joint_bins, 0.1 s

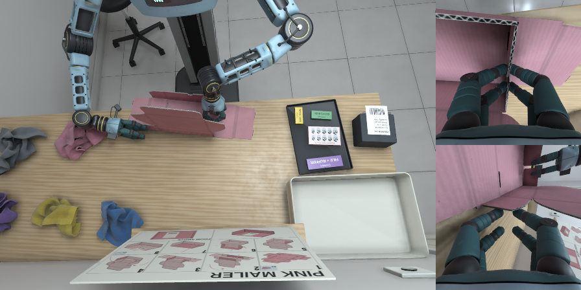R joints 17 40 -22 74 114 -72 -92, 488 -194 847, 16 91 -38, 9 36 93, 13, tips 18 -15 131, 19 15 131, -19 15 131, -19 -15 131. L joints 65 39 -86 110 58 -81 -24, 443 106 851, 18 -2 -98, 10 99 0, 0, tips 17 5 129, 19 -7 126, -19 -7 131, -19 5 129. Torso joints 712. Base. Camera 830 186 1793, -27 -7 -96, 3 100 -9

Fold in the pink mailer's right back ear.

116 132 127 147 126 141 134 31 128 128 128 128 128 128 128 128 128 128 128 128 128 128 128 128 128 128 128 0 128 128 128 128 128 128 128 128 128 128 128 128 128 128 128 128
